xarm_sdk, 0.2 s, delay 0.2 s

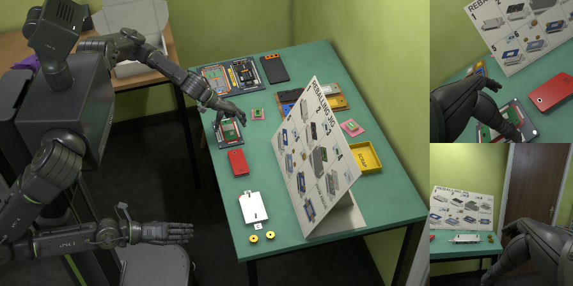R 302 -150 112, 52 50 -69, 85 -29 43, 81, tips 13 -10 103, 18 89 104, 3 90 105, -11 90 102, -24 88 86. L 429 292 76, 5 -20 -98, -96 -27 0, 81, tips 13 10 103, 20 -89 104, 6 -90 105, -8 -33 55, -18 -33 49. Base. Camera 611 -1010 1404, -13 67 -73, 99 7 -10
right.set_servo_cartesian([302.0, -149.9, 111.5, 148.3, -35.3, 90.7])
right.set_gripper_position(850)
right.move_thumb(12.5, -10.3, 103.3)
right.move_index(17.8, 89.0, 104.3)
right.move_middle(3.3, 89.6, 105.3)
right.move_ring(-10.6, 89.9, 102.2)
right.move_little(-23.6, 87.9, 85.8)
left.set_servo_cartesian([429.0, 291.6, 75.6, 179.8, -12.1, -74.2])
left.set_gripper_position(850)
left.move_thumb(12.6, 10.2, 103.3)
left.move_index(20.2, -88.9, 104.3)
left.move_middle(5.5, -89.9, 105.0)
left.move_ring(-8.1, -33.4, 55.2)
left.move_little(-18.1, -33.0, 49.3)
base.move(0.0, 0.0, 0.0)

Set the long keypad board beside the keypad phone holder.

right.set_servo_cartesian([301.7, -149.8, 111.6, 148.3, -35.3, 90.7])
left.set_servo_cartesian([418.1, 334.3, 50.9, 179.9, -18.2, -74.5])
left.move_thumb(12.6, 10.4, 103.3)
left.move_index(20.2, -89.0, 104.3)
left.move_middle(5.5, -90.1, 105.0)
left.move_ring(-8.1, -33.6, 54.8)
left.move_little(-17.3, -33.1, 50.5)
